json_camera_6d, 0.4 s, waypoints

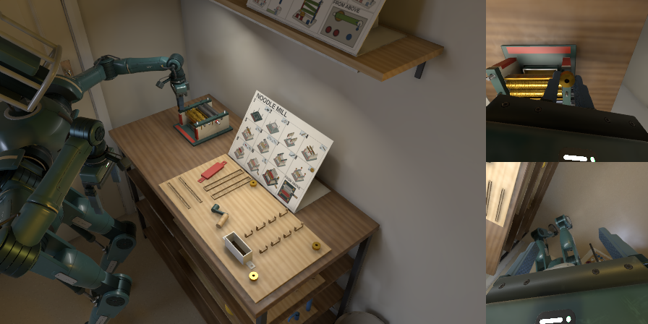R -365 85 1034, 0 76 66, -13 65 -75, 110. L -282 -255 1726, 0 76 65, -39 -60 70, 26. Base. Camera 1854, 0 -76 -65
{"right": {"position": [-0.365, 0.085, 1.034], "rotation": [0.992, 0.085, -0.094, -0.127, 0.650, -0.749], "gripper": 0.110}, "left": {"position": [-0.282, -0.255, 1.726], "rotation": [-0.920, 0.252, -0.299, -0.392, -0.603, 0.695], "gripper": 0.026}, "base": [0.000, 0.000, 0.000]}

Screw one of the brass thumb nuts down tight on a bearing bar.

{"right": {"position": [-0.365, 0.085, 1.034], "rotation": [0.992, 0.085, -0.094, -0.127, 0.649, -0.750], "gripper": 0.110}, "left": {"position": [-0.281, -0.254, 1.726], "rotation": [-0.441, 0.587, -0.679, -0.898, -0.293, 0.329], "gripper": 0.036}, "base": [0.000, 0.000, 0.000]}
